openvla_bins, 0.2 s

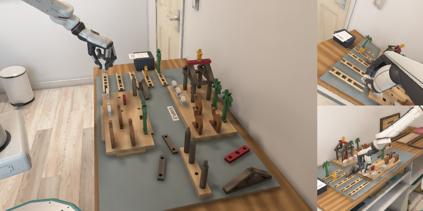R -265 -195 1191, 2 83 55, 97 -14 18, 7, tips 21 52 176, 34 80 178, 9 81 178, -14 58 83, -30 58 75. Base. Camera 630, -1 -84 -54

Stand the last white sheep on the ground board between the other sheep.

137 146 96 129 129 126 0 128 128 128 128 128 128 128 128 128 127 129 126 128 129 127 128 128 128
